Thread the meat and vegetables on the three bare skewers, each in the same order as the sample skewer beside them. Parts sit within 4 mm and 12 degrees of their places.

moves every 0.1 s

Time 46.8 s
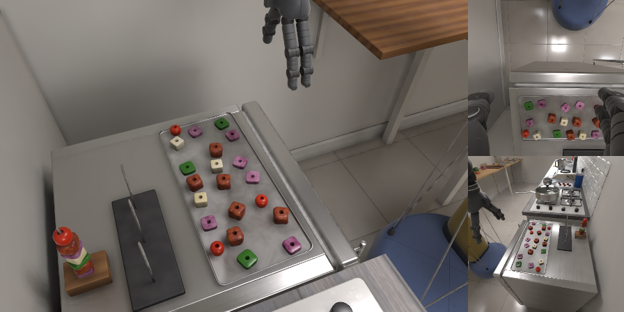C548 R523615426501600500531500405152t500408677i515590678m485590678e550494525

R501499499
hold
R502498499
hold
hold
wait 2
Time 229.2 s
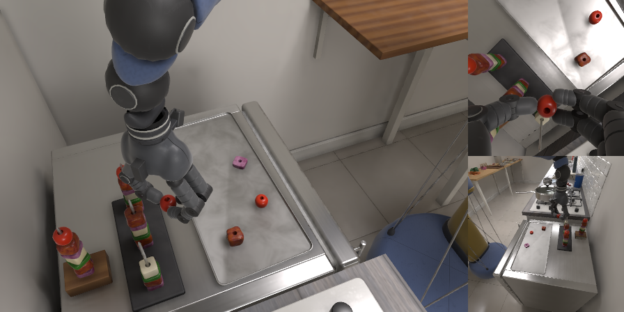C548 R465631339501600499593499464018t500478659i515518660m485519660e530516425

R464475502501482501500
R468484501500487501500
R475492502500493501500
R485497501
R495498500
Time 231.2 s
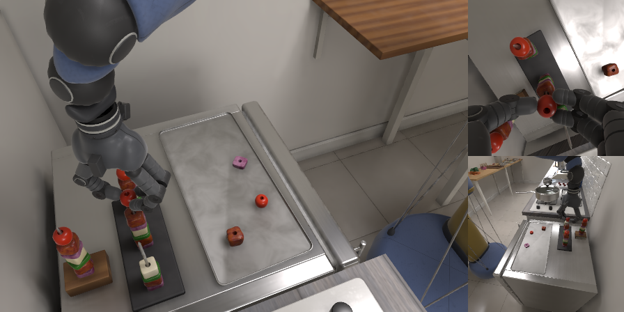C548 R449633342500600500599500484018t500478659i515518660m485519660e533520413

R502512500
R502515500
R502515500
R502511500
R502505500
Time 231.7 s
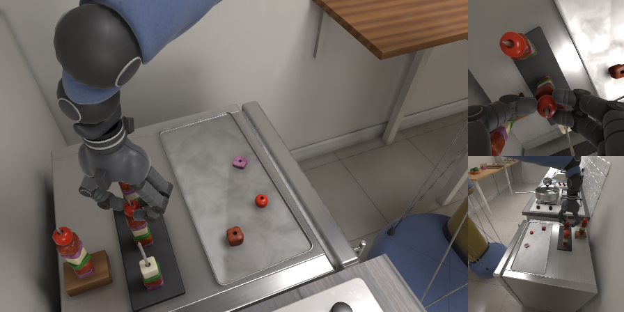C548 R449640342500600500599500484018t500478659i515518659m485519660e532525412

hold
hold
R503499500
hold
R502499500m500497499
Rt500501500i500499500m500499500
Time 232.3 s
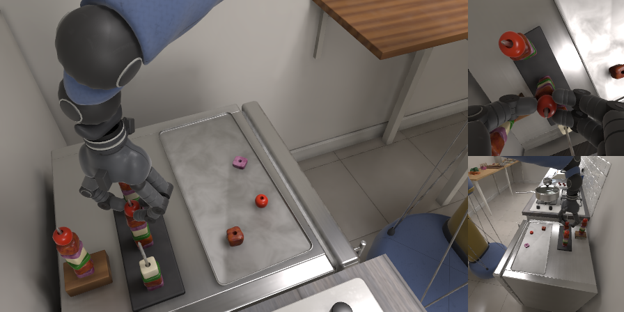C548 R449640342500600500599500484018t500477659i515517659m485519660e532526412

R502500500t500499500i500501500m500501500
R502499500t500498500i500502500m500502500
R502496500t500496500i500504500m500504500
R502487500t500495500i500505500m500505500
R503478502t500495500i500507500m500506500
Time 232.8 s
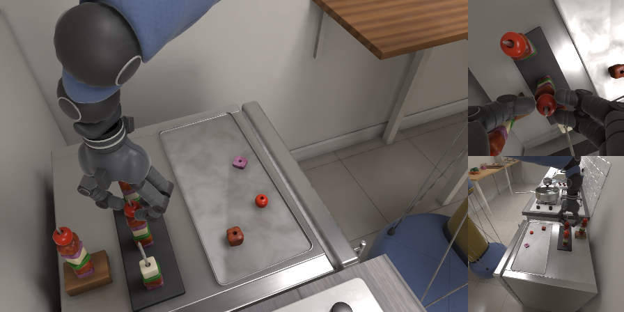C548 R449639342500600500599500484024t500474659i515520660m485522660e532524412

R509476508t500498500m500504500
R516482515e495483523
R524496524e492485538
R530507532500502500500e489494550
R533514536500504499500
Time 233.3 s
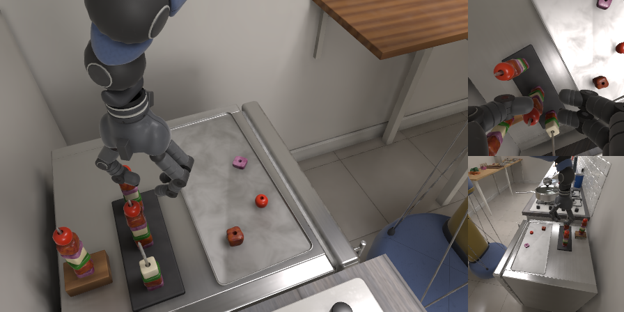C548 R457633350499600500599501483032t500471659i515526660m485526660e528514433

R534516536500505499500
R534518535500506499500
R534519535500506499500
R535519536500505499500e498509543
R534518535500505499500
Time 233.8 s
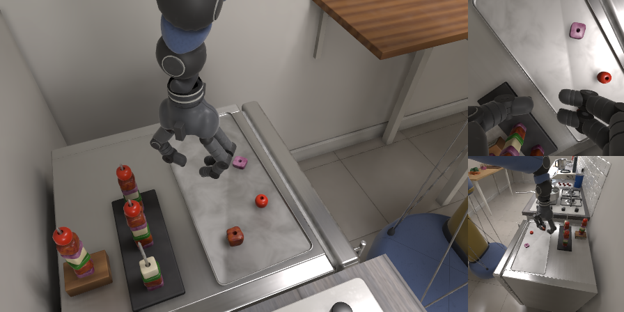C548 R477644372499600500596501472032t500471659i515526660m485527660e526517462

R534519536500506499500
R533519535500506499500
R531518534500505499500e503511534
R530516532501504499500
R524512524
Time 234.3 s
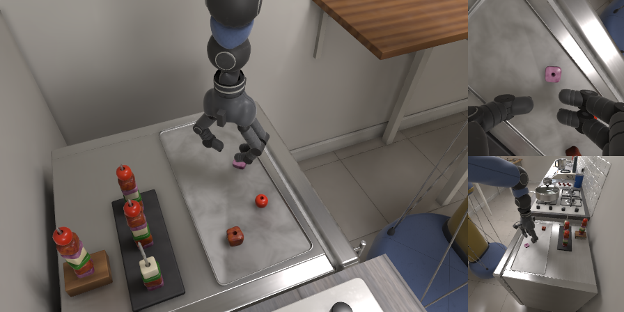C548 R495655392499600500593500462032t500471659i515526660m485527660e528521484

R517508516500501500500
R509503508
hold
hold
hold
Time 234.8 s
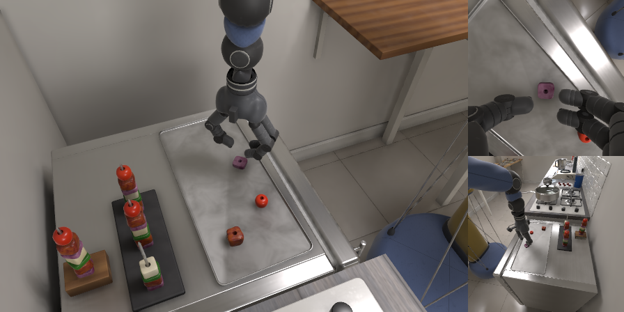C548 R499657396499600500592500461032t500471659i515526660m485527660e528523489

hold
R501498500
R500498500
hold
hold
hold
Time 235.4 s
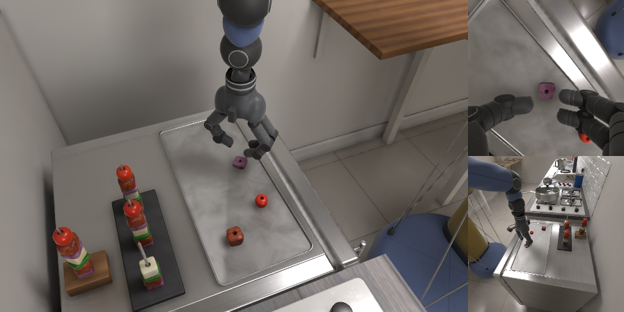C548 R499657396500600500592500461032t500471659i515526660m485527660e528523489

R502510499
R502522499
R502524500
R501519499e498512495
R501514499
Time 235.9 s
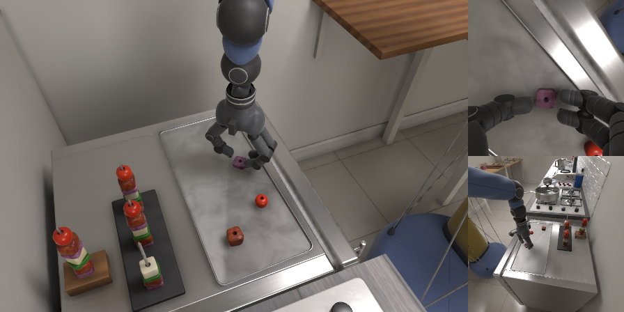C548 R499667396500600500592500462032t500471659i515526660m485527660e527529487

R501509499
hold
R502499500
hold
hold
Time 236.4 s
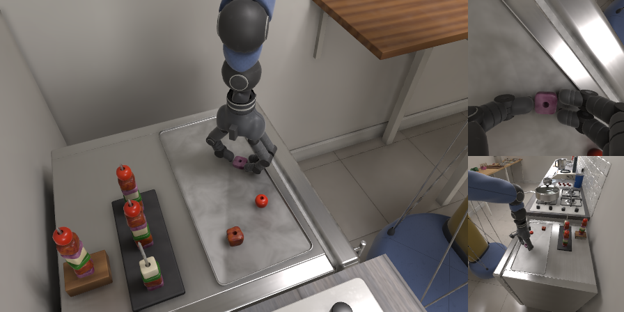C548 R499669396500600500592500462032t500471659i515526660m485527660e527530487

Rt500507500i500496500m500496500
Rt500508500i500495500m500495500
R501499499m500495500
Rt500500499i500495501m500495500
Ri500499499m500499499
Rt500501497i500498498m500498498
Rt500503498
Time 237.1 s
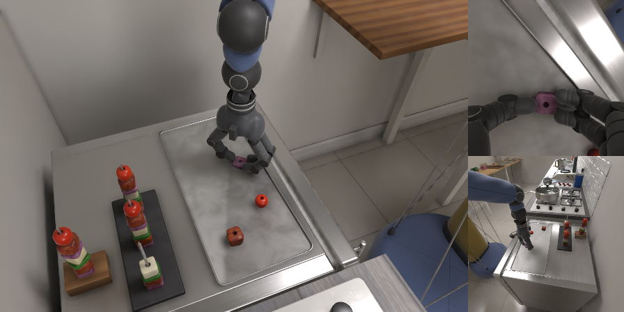C548 R499670396500600500592500462024t500476658i515522660m485522660e527530487

Rt500504499i500498499m500498499
hold
hold
R501486498
R499473496i500497499m500497499
R495465487500499500500
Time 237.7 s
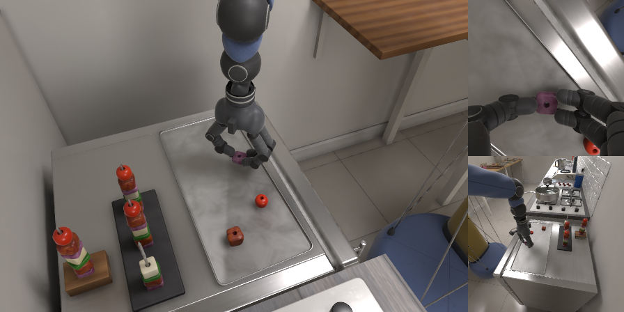C548 R498662395499600500592500462023t500477658i515523660m485523660e528527488

R490466477500497499500e498481480
R484468466501493500500e496483466
R480471460501489500500e496485459
R479475457500487500500
R478476457500486501500
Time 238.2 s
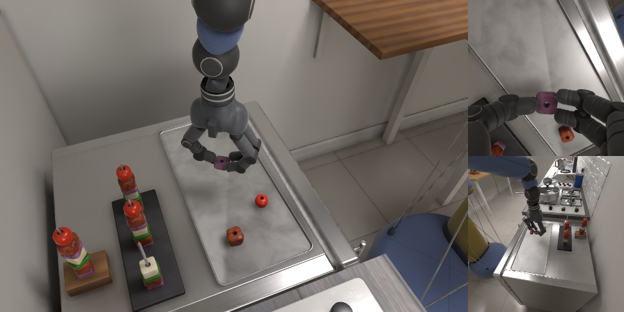C548 R488647375500600500598500479023t500477658i515523660m485523660e526518470

R478477456500486501500
R479477456500486500500
R479477456500486500500
R478477456500486501500e506490445
R479478457500486502500
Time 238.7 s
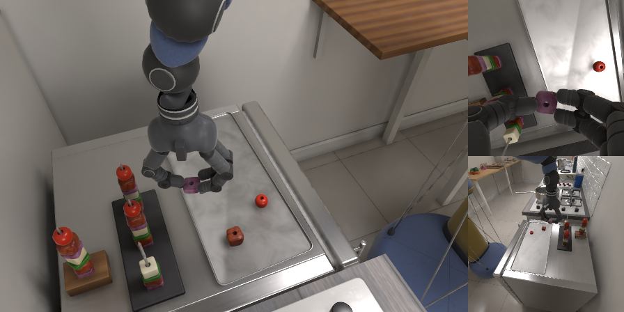C548 R474635351501600500600499506023t500477659i515522660m485522660e527512442

R479477456500486501500
R479477457500486501500
R479478457500486501500
R480480459500489501500
R482481462500491501500
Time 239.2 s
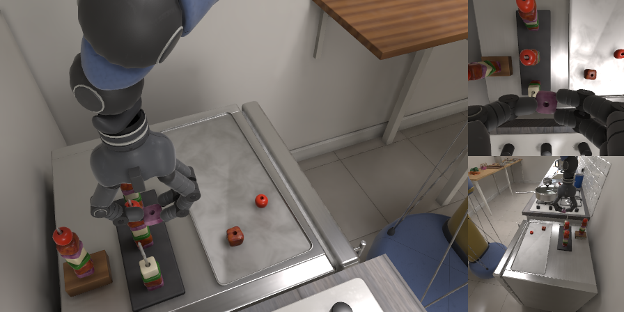C548 R462624327501600500595499531023t500477659i515522660m485522660e535511409

R486484470500494502500
R491488479
R496493489
hold
hold
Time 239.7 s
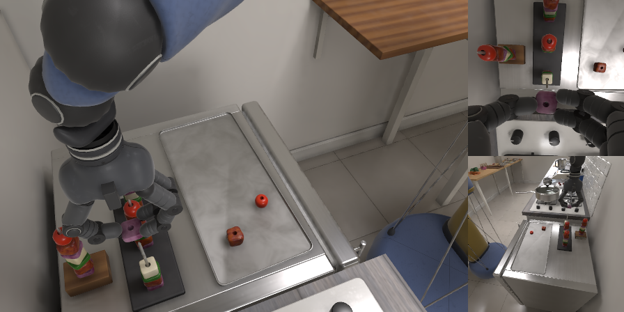C548 R457620319500600500594500534023t500477659i515522660m485522660e543515392

hold
R502511503
R503521505500500500500
R503522504
R502517502
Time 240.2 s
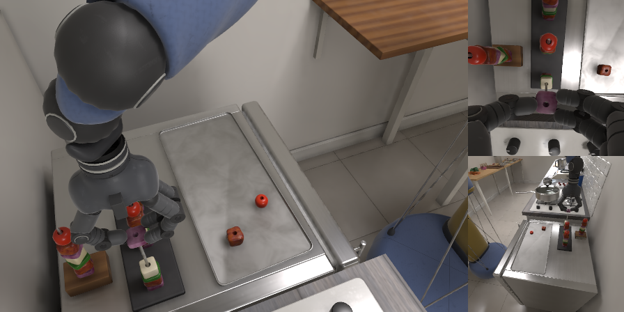C548 R457628320500600500594500535023t500477659i515522660m485522660e541518394

R502513500
R503509500
R503507500
R502509501
R502516501
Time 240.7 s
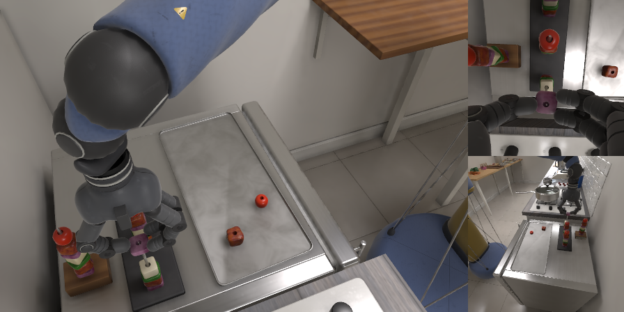C548 R457634321500600500594500534023t500477659i515523660m485522660e540522393

R503524500
R502528500
R502528500
R502521501
R503512501
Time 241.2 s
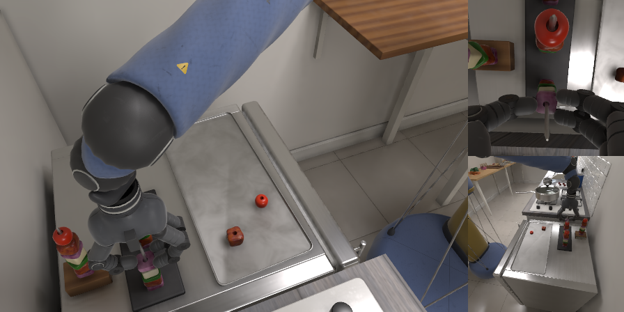C548 R457648321500600500594500534023t500477659i515522660m485522660e540532392

R503505500
hold
hold
R502499501
Rt500502499
Rt500501500i500499500m500499500
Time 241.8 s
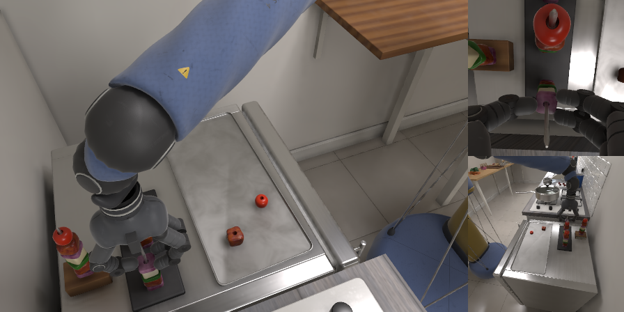C548 R457649320500600500594500534023t500477659i515522660m485522660e540533392

Rt500499500i500501500m500501500
Rt500498500i500502500m500502500
R503497501t500496500i500504500m500504500
R503490502t500492500i500508500m500508500
R503483507i500506500
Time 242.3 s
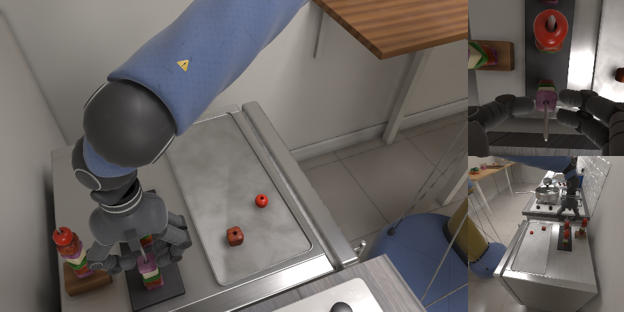C548 R457647321500600500594500534034t500471659i515528660m485527660e540532393

R504484518
R507489528i500502500
R518495529
R530500523
R537506517500499499500e490490535
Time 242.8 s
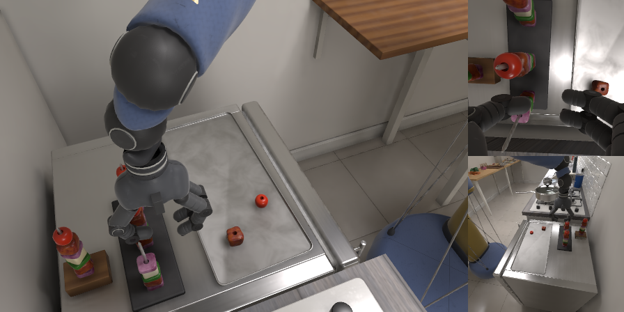C548 R467644334499600499594501535040t500468659i515531660m485531660e532520415

R542513515500498499500
R543516513
R541517513500499499500
R539518514501498499500
R535516512
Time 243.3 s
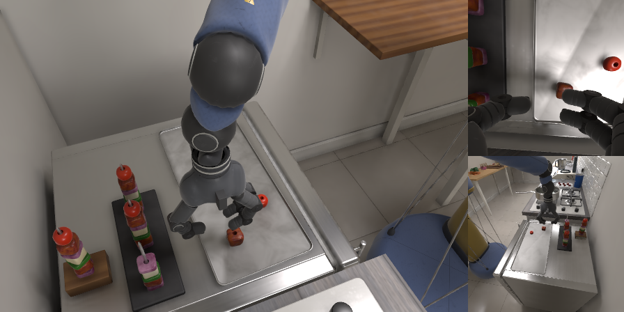C548 R489654342499600500593501537040t500468659i515531660m485531660e528519432

R528512508500499499500
R520508506
R510504503
hold
hold
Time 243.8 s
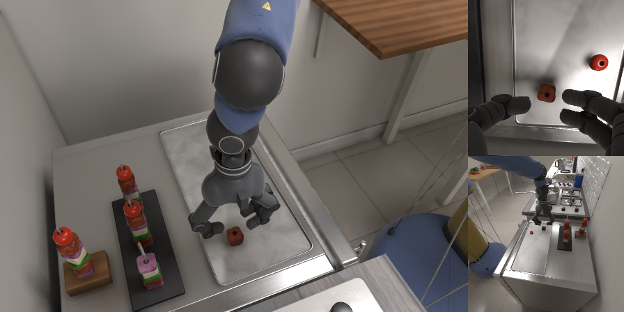C548 R495657344500600500593500538040t500468659i515531660m485531660e527521437

R502498499
R502500500
R502510500
R502520499e500514492
R502523499
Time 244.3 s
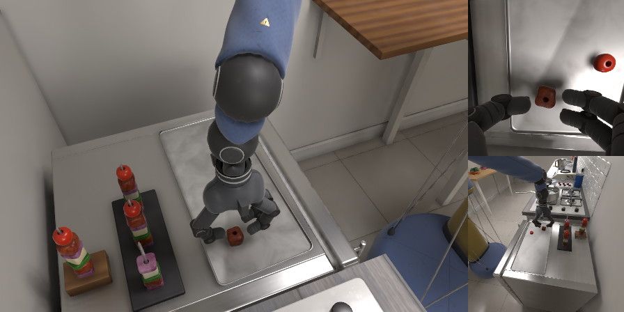C548 R496664344500600500593500538040t500468659i515531660m485531660e526524436

R501518499
R501512499
R501508500
R501503500
R501500500
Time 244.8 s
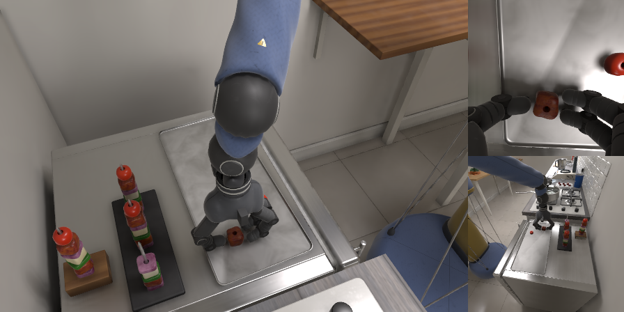C548 R496669344500600500593500538040t500468659i515531660m485531660e526528434

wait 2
Rt500506500i500495500m500495500
hold
Ri500495500m500495500
Rt500503500i500495500m500495500
Ri500495500m500495500
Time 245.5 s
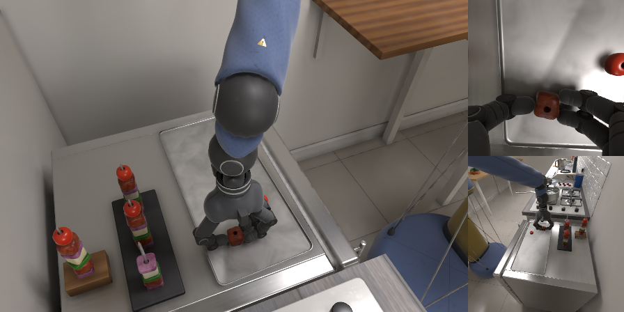C548 R496669344500600500593500538029t500474659i515526660m485525660e526528434

Rt500497500i500499500m500495500
Rt500499499m500500499
Rt500502498i500499499m500500499
hold
Ri500498499m500499500
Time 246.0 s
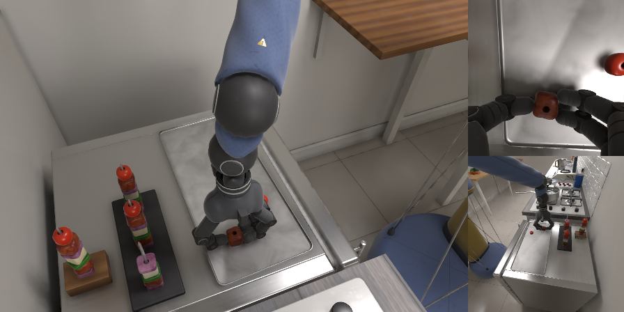C548 R496669344500600500593500538028t500473658i515524660m485524660e526528434

Rt500502500m500498500
hold
Ri500497499
Rm500498499
Rt500502499
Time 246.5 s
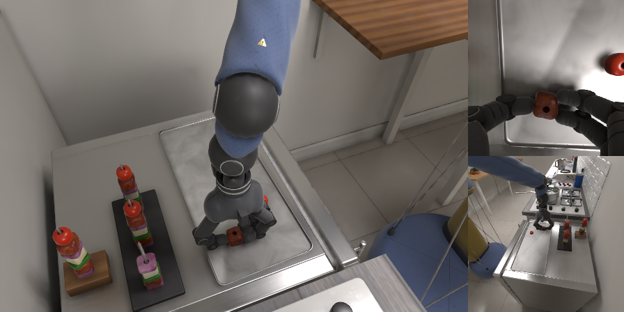C548 R496669344500600500593500538027t500474658i515523660m485523660e526528434

R501491499t500503499m500497499
R500478499
R496465496
R489456491
R482453486i500497499
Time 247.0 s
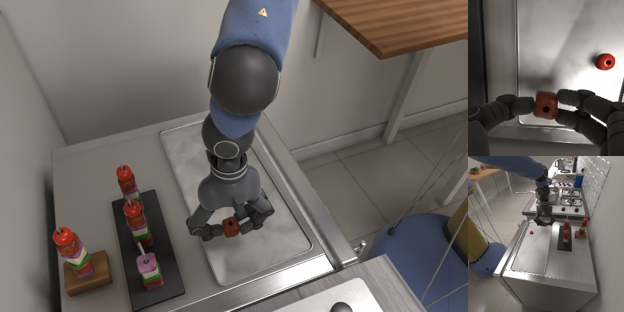C548 R493655342500600499592500538026t500474658i515523660m485523660e527520435

R477454483e507479478
R473455481t500503499e509479473
R472457480m500497499
R471458479
R469459478
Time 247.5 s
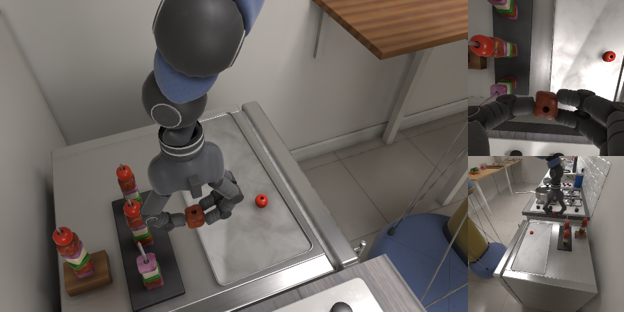C548 R477632332501600500592499538026t500474658i515523660m485522660e532509422

R468465477t500504499i500497499
R467474477
R470482479
R476490483
R485495488
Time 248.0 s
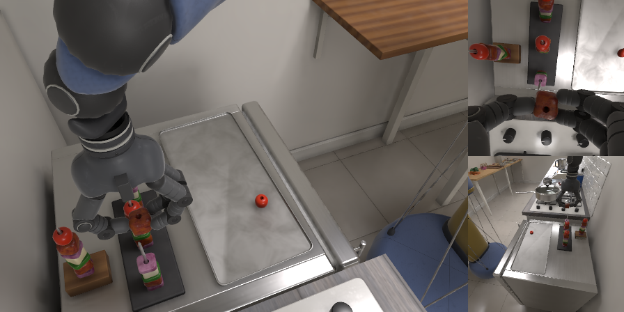C548 R459619321501600500592499538026t500474658i515523660m485522660e541513396

R495498495
hold
hold
hold
R502511502
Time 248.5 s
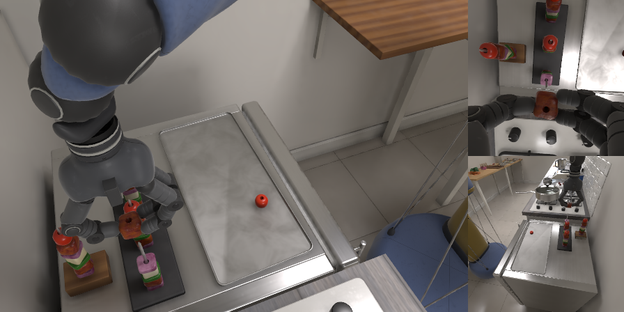C548 R457618319500600500592500538026t500474658i515523660m485522660e543514392

R502522503
R502524503
R502518502
R503514501
R503509501
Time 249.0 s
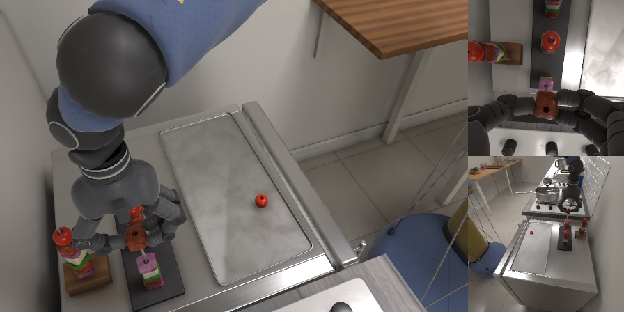C548 R457630320500600500592500538026t500474658i515523660m485522660e541521393

R503507500
R503508500
R502513500
R502518501
R503523501
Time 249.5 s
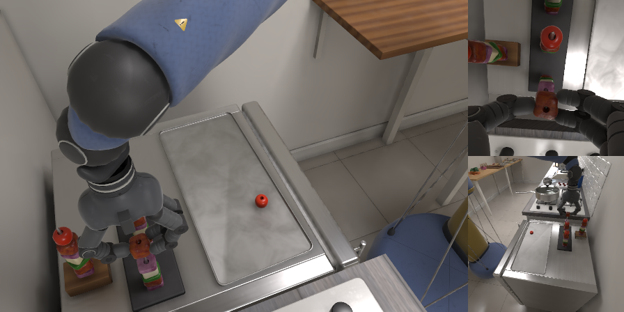C548 R458637320500600500592500538026t500474658i515523660m485522660e541525393

R502524500
R502519500
R502511500
R503504501
hold
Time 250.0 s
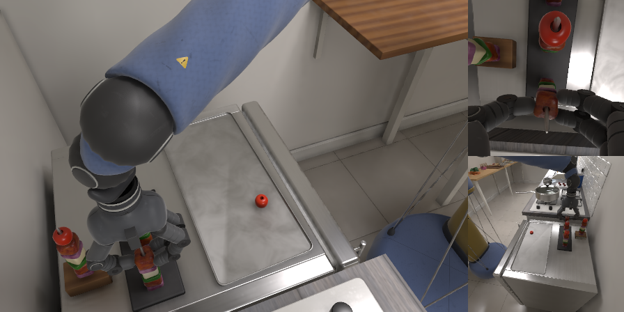C548 R457646320500600500592500538025t500475658i515523660m485523660e540531392

hold
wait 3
R503499501
hold
R503499501
hold
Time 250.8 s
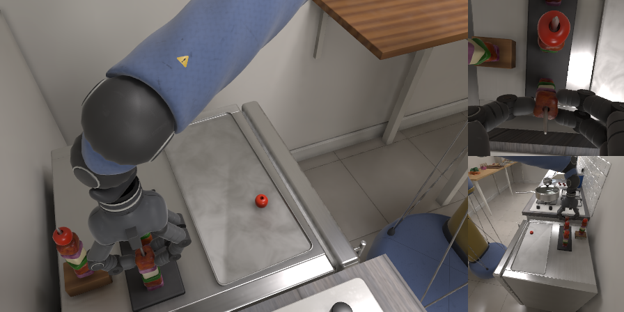C548 R458646320500600500592500538026t500474658i515523660m485522660e540531392

hold
R503500501t500501499i500498499m500498499
Rt500500499i500499500m500499500
Rt500499500i500502500m500502500
R503497501t500498500i500503500m500503500
R503487501t500496500i500505500m500505500
R502477502t500495501i500506500m500506500
R502475511t500496500
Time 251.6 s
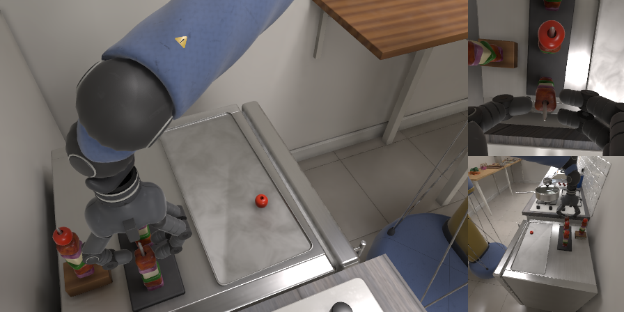C548 R458640321500600500592500538036t500469659i515528660m485528660e540527394

R505480520t500498500
R514489527
R525495530m500501500
R536500528t500501500e486483548
R544503524
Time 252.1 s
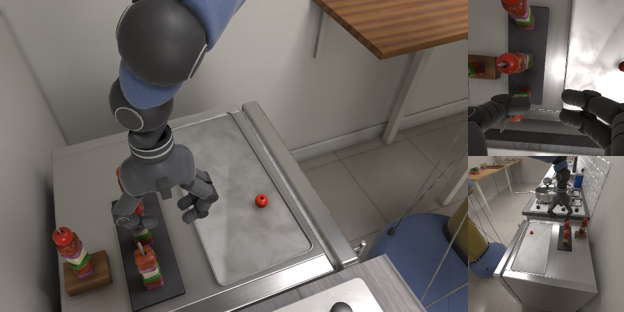C548 R470637336499600500592501538039t500468658i515530660m485530660e531514419

R546509524500501499500
R543514527
R540518529
R538520530
R537521530501501499500
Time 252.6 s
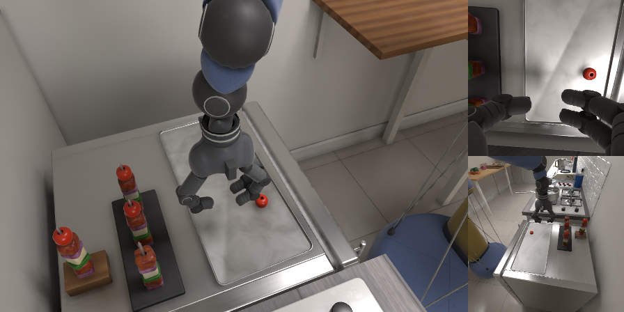C548 R493646352499600499593501537039t500469658i515530660m485530660e527514444

R537521530e496509529
R536520529500501499500e497509528
R533518526e498509526
R526514520e498511520
R518509514e499508512
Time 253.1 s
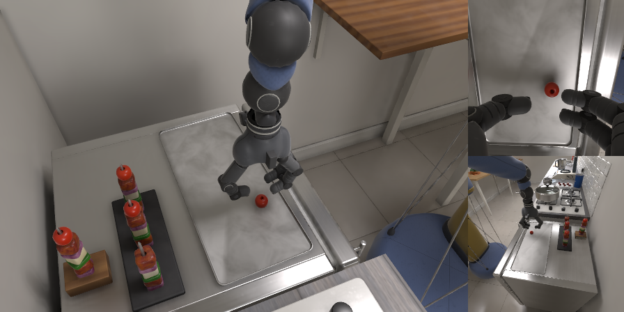C548 R509656365500600499593501536039t500469658i515530660m485530660e525518459

R509504507e499506506
Re499505502
hold
hold
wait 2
R501498499
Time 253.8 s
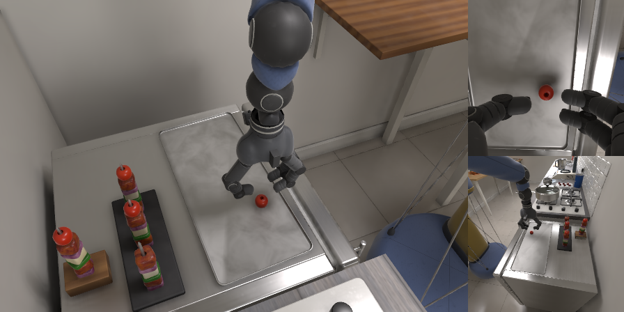C548 R510657367500600500593500536039t500469658i515530660m485530660e525519461

R500498498
hold
hold
hold
R501511499t500501500
R501522499t500503499i500498499m500498499
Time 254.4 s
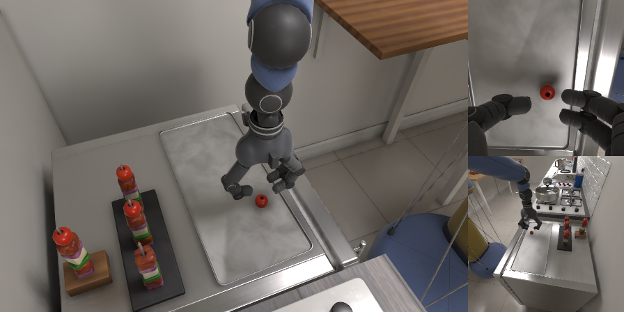C548 R510659366500600500593500536038t500469658i515530660m485530660e525520460

R501524499t500503500i500497500m500497500
R501520499t500501500i500499500m500499500
R501515500t500502500i500498500m500498500
R502509500t500499500i500500501m500500501
Rt500501500i500499500m500498500
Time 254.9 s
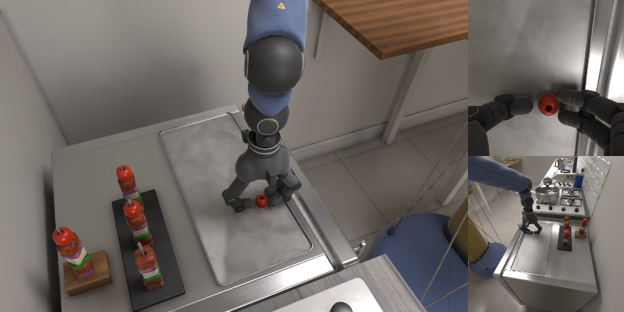C548 R510669366500600500593500536033t500472658i515528660m485528660e524527459

Rt500499500m500499500
R501499499t500502499i500498499m500498499
Rt500501500i500499500m500499500
Rt500502500i500498500m500498500
R501498500t500500501i500500501m500500501
Rt500504501i500496501m500495501
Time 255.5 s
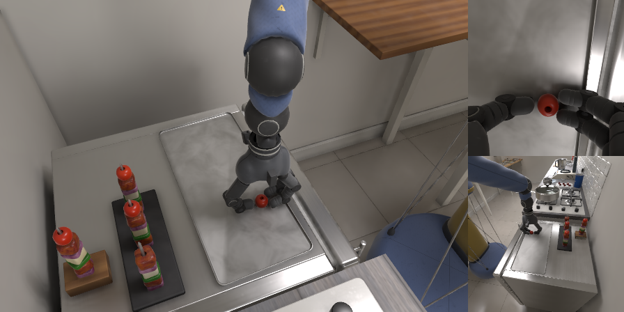C548 R510670366500600500593500536030t500473658i515526660m485526660e524528459

Ri500496500m500495500
Rt500504500i500495500m500495500
Rt500503500i500495500m500494500
Rt500503500i500495500m500495500
Rt500498500i500495500m500500499
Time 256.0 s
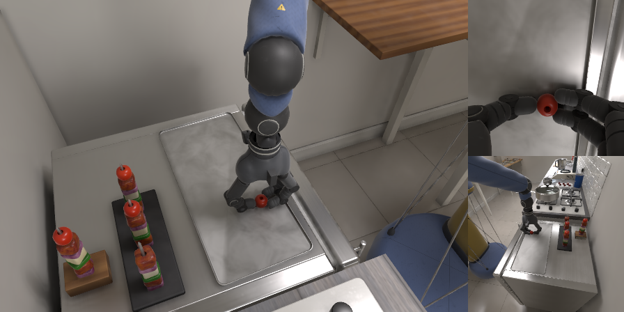C548 R510670366500600500593500536020t500477659i515520660m485520661e524528459

Rt500499499i500499500m500499499
Rt500502498i500499499m500497498
hold
hold
hold
